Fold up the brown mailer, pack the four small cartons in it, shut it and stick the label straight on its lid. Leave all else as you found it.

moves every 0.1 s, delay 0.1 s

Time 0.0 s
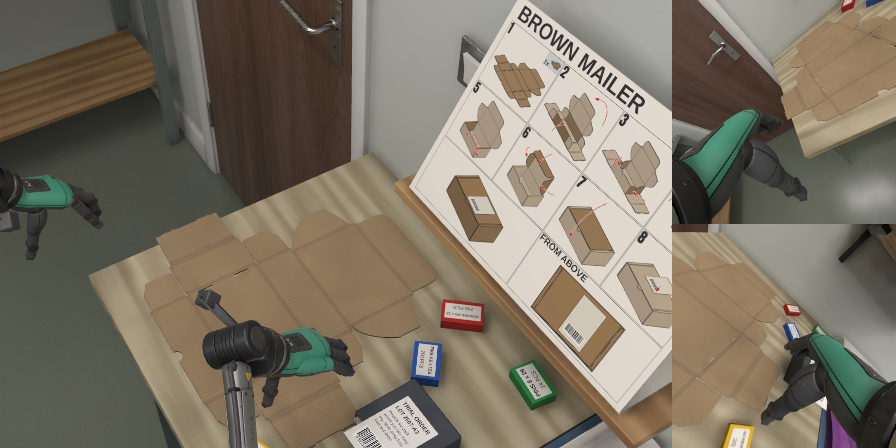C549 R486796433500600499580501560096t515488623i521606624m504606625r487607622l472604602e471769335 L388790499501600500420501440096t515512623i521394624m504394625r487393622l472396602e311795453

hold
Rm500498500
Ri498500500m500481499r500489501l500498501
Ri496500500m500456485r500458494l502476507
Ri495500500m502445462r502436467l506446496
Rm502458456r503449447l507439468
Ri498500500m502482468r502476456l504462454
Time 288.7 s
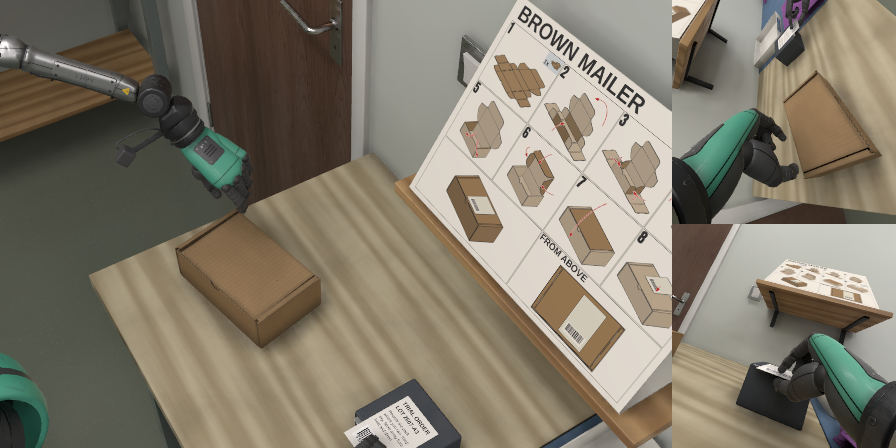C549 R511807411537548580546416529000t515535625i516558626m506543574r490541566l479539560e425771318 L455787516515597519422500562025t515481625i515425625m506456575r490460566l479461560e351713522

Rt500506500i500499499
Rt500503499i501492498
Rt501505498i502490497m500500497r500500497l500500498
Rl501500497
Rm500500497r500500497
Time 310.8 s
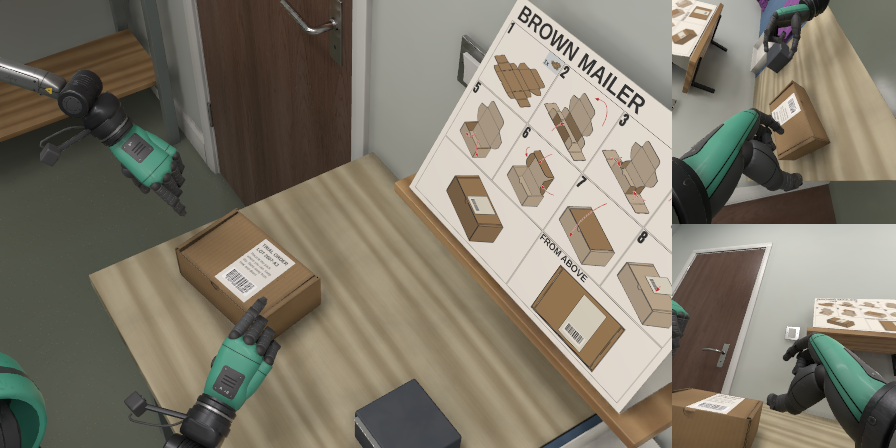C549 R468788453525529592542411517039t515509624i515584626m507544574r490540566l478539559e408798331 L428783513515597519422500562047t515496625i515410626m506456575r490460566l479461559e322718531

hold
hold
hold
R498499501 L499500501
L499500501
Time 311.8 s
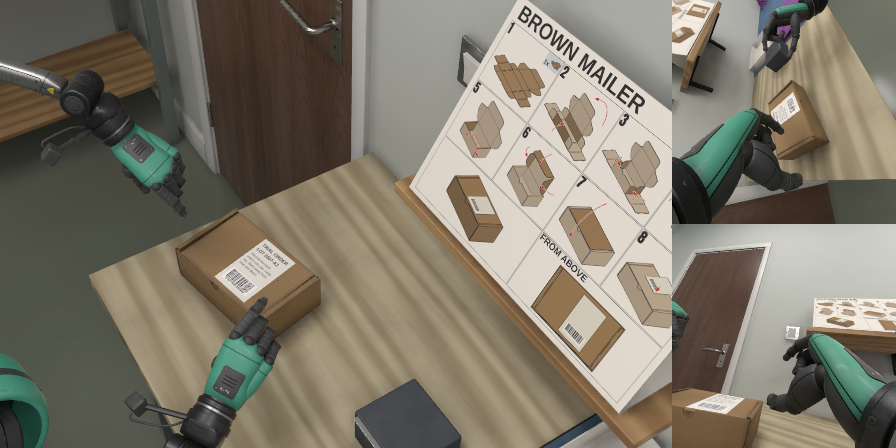C549 R468788453525529592542411516039t515509624i515584626m507544574r490540566l478539559e407798331 L428783514515597519421500562047t515496625i515410626m506456575r490460566l479461559e322718531

hold
hold
hold
hold
hold
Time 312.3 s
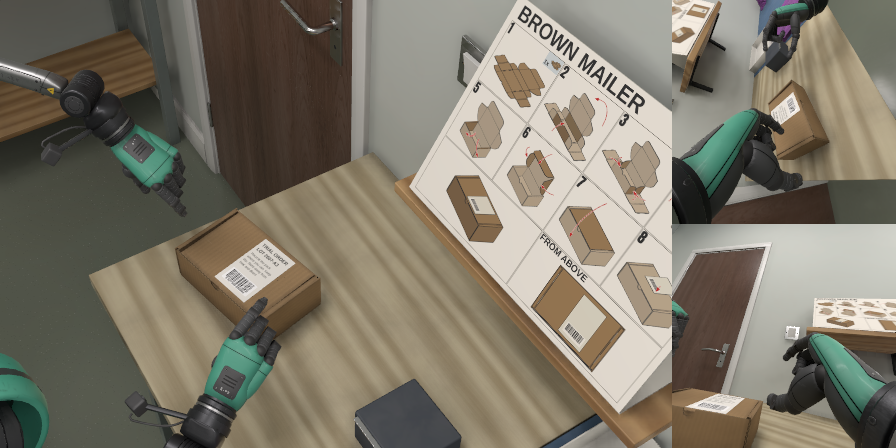C549 R468788453525529592542411516039t515509624i515584626m507544574r490540566l478539559e407798331 L428783514515597519421500562047t515496625i515410626m506456575r490460566l479461559e322718531

done
